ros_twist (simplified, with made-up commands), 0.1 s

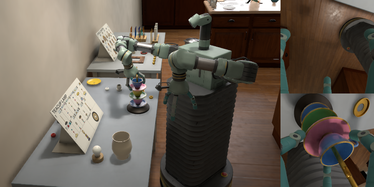R 324 -300 943, -37 -10 -92, -89 -25 39, 94, tips 0 -55 147, 48 28 147, -48 28 147. L 503 258 1071, 0 0 -100, 0 -100 0, 142, tips 0 82 147, 71 -41 147, -71 -41 147. Base. Camera 1274 984 1704, -54 -70 -47, -78 62 -3

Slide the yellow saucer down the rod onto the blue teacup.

right_twist: {linear: {x: 0.016, y: 0.004, z: 0.117}, angular: {x: 0.00, y: 0.00, z: 0.00}}
right_gripper: {position: 0.095}
right_thumb: {thumb_x: 0.000, thumb_y: 0.000, thumb_z: 0.000}
right_index: {index_x: 0.000, index_y: 0.000, index_z: 0.000}
right_middle: {middle_x: 0.000, middle_y: 0.000, middle_z: 0.000}
left_twist: {linear: {x: 0.000, y: 0.000, z: 0.000}, angular: {x: 0.00, y: 0.00, z: 0.00}}
left_gripper: {position: 0.142}
left_thumb: {thumb_x: 0.000, thumb_y: 0.000, thumb_z: 0.000}
left_index: {index_x: 0.000, index_y: 0.000, index_z: 0.000}
left_middle: {middle_x: 0.000, middle_y: 0.000, middle_z: 0.000}
cmd_vel: {linear: {x: 0.000, y: 0.000}, angular: {z: 0.00}}
